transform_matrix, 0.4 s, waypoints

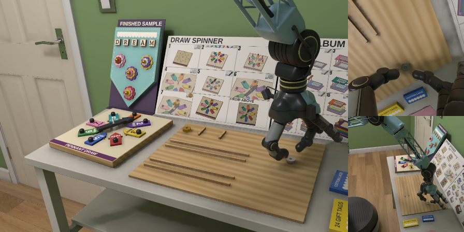R 657 -564 40, 4 -4 -100, 72 -69 6, 28, tips 0 -27 158, 30 124 157, 0 24 160, -30 124 157. Camera -135 -589 495, 84 36 -40, 36 -93 -8
matrix: 0.691 0.721 0.043 0.657 0.723 -0.690 -0.039 -0.564 0.002 0.058 -0.998 0.040; gripper: 0.028; thumb: 0.000 -0.027 0.158; index: 0.030 0.124 0.157; middle: 0.000 0.024 0.160; ring: -0.030 0.124 0.157

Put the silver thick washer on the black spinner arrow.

matrix: 0.693 0.720 0.045 0.660 0.721 -0.691 -0.042 -0.564 0.001 0.061 -0.998 0.026; gripper: 0.029; thumb: 0.000 -0.026 0.158
